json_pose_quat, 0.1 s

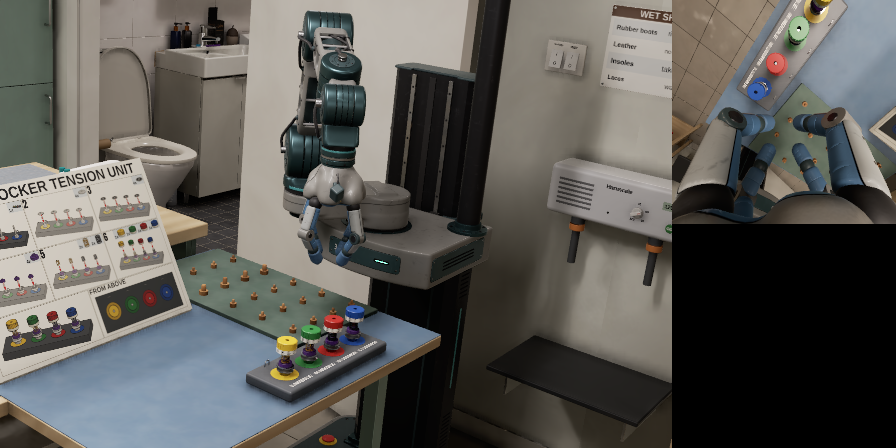R 470 166 167, 1 0 -100, -14 -99 0, 40, tips 0 -30 157, 30 0 157, 0 29 158, -30 0 158. Base. Camera 1753 1059 722, -78 -54 -31, -59 80 9
{"arm": {"position": [0.470, 0.166, 0.167], "rotation": [0.002, -0.998, 0.070, -0.003], "gripper": 0.040, "thumb": [0.000, -0.030, 0.157], "index": [0.030, 0.000, 0.157], "middle": [0.000, 0.029, 0.158], "ring": [-0.030, 0.000, 0.158]}, "base": [0.000, 0.000, 0.000]}

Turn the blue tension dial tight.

{"arm": {"position": [0.466, 0.122, 0.170], "rotation": [0.000, -0.998, 0.070, -0.001], "thumb": [0.000, -0.029, 0.157], "index": [0.031, 0.000, 0.157]}}
